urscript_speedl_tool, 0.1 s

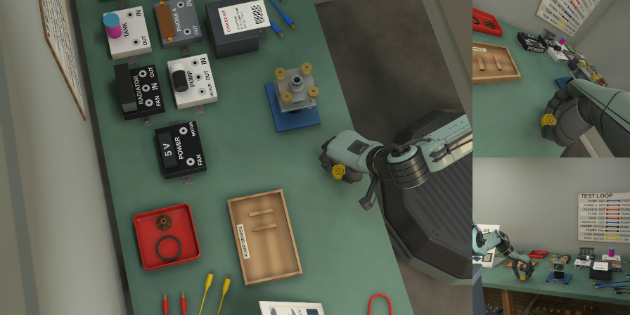R 252 1561 554, 0 100 0, -70 0 71, 23, tips 19 34 148, 31 76 150, 7 77 149, -13 51 67. Base. Camera 1591, 1 94 35, 100 -1 0

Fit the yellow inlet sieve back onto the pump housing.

speedl(in_tool([0.003, 0.001, -0.049, 0.00, 0.00, 0.00]), a=5)
rq_move(236)
set_thumb([0.000, 0.000, 0.000])
set_index([0.000, 0.000, 0.000])
set_middle([0.000, 0.000, 0.000])
set_ring([0.000, 0.000, 0.000])
set_base([0.000, 0.000, 0.00])
